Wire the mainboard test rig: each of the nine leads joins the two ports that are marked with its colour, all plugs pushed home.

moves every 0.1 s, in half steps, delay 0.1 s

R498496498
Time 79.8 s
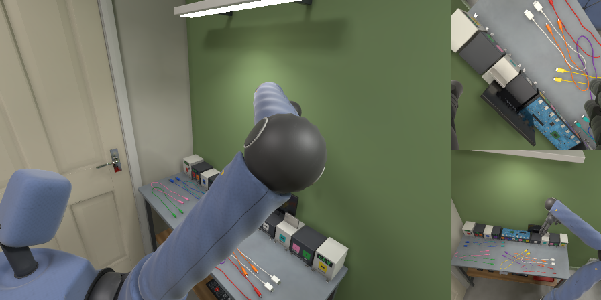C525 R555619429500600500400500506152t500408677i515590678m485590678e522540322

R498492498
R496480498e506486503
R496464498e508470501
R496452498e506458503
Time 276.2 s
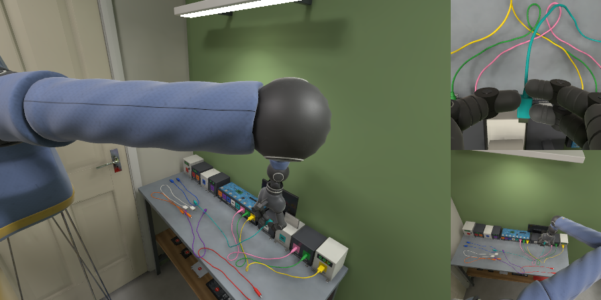C525 R546671422496600509435491575006t500483659i515508661m485515660e521527324

R525572489494496497500e510546537
R520564498496498498500e507556531
R516556504
R515550512
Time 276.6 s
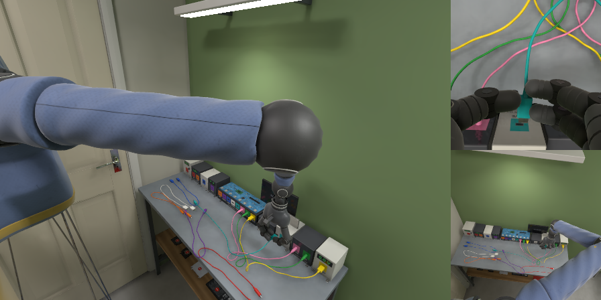C525 R552687420496600504433494574006t500483659i515508661m485515660e523537332

R514548516
R515542514
R514524516
R513508513
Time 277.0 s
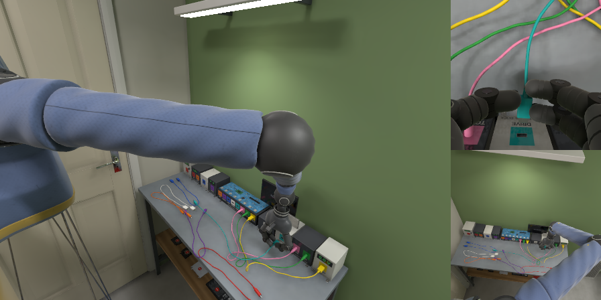C525 R556698423496600504433494574006t500483659i515508661m485515660e524543339

hold
hold
hold
hold
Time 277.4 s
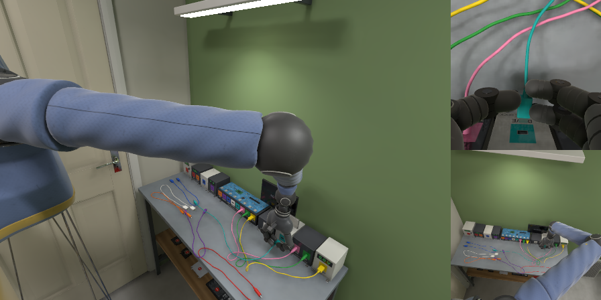C525 R557698424497600505433494574006t500483659i515508661m485515660e524544342

R498498500
hold
R500498502
R505498509500500496500
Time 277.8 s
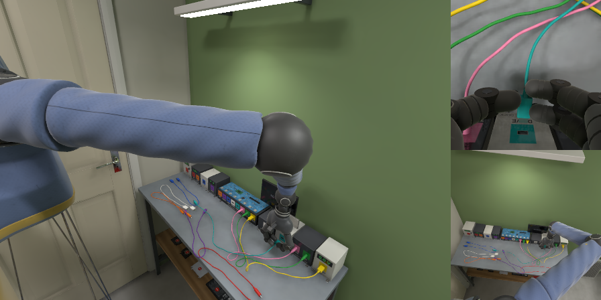C525 R558699424497600505433494574006t500483659i515508661m485515660e524544342

R507498511499502494500
R507498511
R507496511500502498500
R507496509
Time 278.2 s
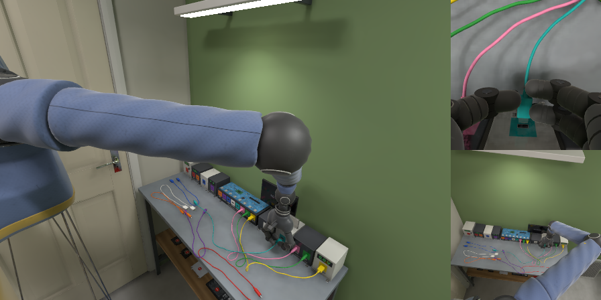C525 R560699427499600504433497574006t500483659i515508661m485515660e524545344

R505496507
R505498507e502504520
R505498509e502500522
Re501506514
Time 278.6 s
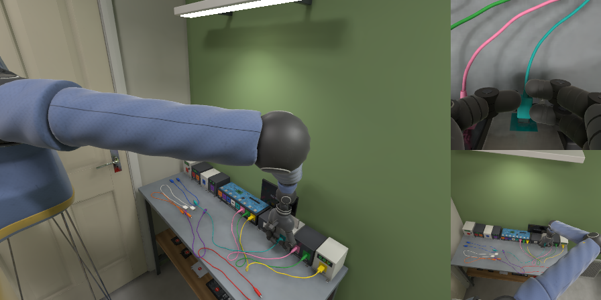C525 R561699428500600504433496575006t500483658i515508661m485515660e524545346

hold
hold
R507496507t500521486i500481488m500480490
R511496511498500502500
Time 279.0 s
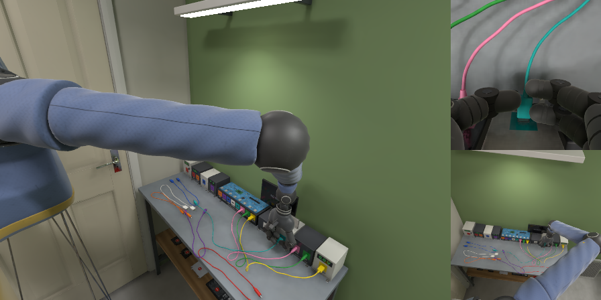C525 R561699428500600504434497575006t500483658i515508661m485515660e524545346

R513496513
R514496516498500502500
R511496511
hold
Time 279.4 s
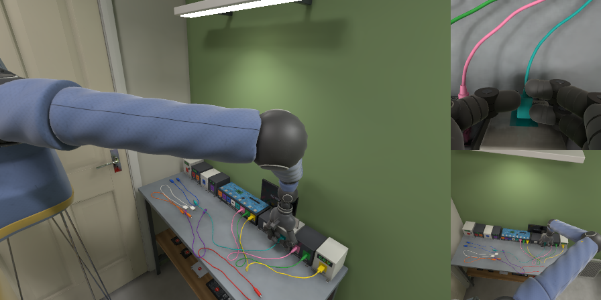C525 R562699429498600503433497575006t500483659i515508661m485515660e524545349

hold
R505498507
R500498502500500500500t500522486
R500498500t500516490i500488491m500486493
Rt500505496i500501496m500496497
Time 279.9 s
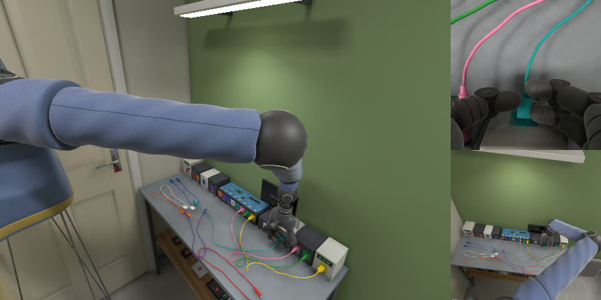C525 R562699429498600503433497575006t500483659i515508661m485515660e524545349

Rt500497500i500511499m500504500
Rt500495500i500512499m500505500
Rt500495501i500511501m500504501
Ri500504500m500503500
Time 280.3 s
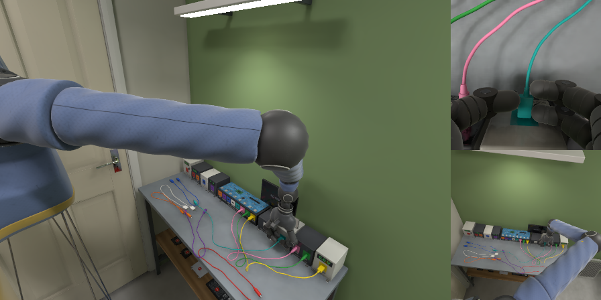C525 R563699429498600503433497574014t500481658i515516660m485518660e524545349

Rt500499500i500501500m500503500
R496492500
R490476495t500501500
R481460490500498500500
